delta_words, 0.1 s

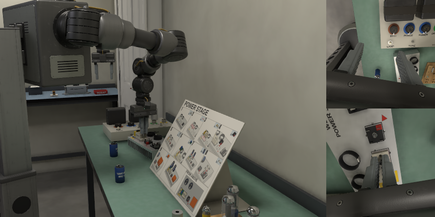R -89 400 1509, 0 100 0, -88 0 -48, 7. L -295 178 1730, 0 100 0, 100 0 8, 60. Base. Camera 490, 0 19 98, 100 1 0

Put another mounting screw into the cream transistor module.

R right 2 near 1 ccw 1 close 7 L right 0 B500500500
